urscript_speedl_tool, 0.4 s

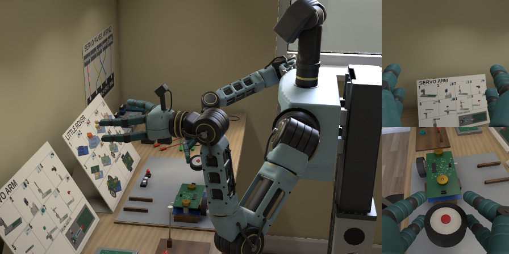R 26 849 1834, -21 63 -75, -96 3 29, 46, tips 19 -31 131, 19 31 131, -19 34 131, -19 -34 131. L -160 494 1277, -93 7 37, 37 -3 93, 112, tips 19 66 131, 19 -66 131, -19 -66 131, -19 66 131. Base. Camera 980, 0 37 93, 100 0 0

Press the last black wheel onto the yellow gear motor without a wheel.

speedl(in_tool([0.076, 0.037, 0.108, -0.57, -0.74, 0.70]), a=5) # right
rq_move(151) # right
set_thumb([0.000, 0.000, 0.000]) # right
set_index([0.000, 0.000, 0.000]) # right
set_middle([0.000, -0.006, -0.001]) # right
set_ring([0.000, 0.005, -0.002]) # right
speedl(in_tool([0.000, 0.000, 0.000, 0.00, 0.00, 0.00]), a=5) # left
rq_move(0) # left
set_thumb([0.000, 0.000, 0.000]) # left
set_index([0.000, 0.000, 0.000]) # left
set_middle([0.000, 0.000, 0.000]) # left
set_ring([0.000, 0.000, 0.000]) # left
set_base([0.000, 0.000, 0.000])
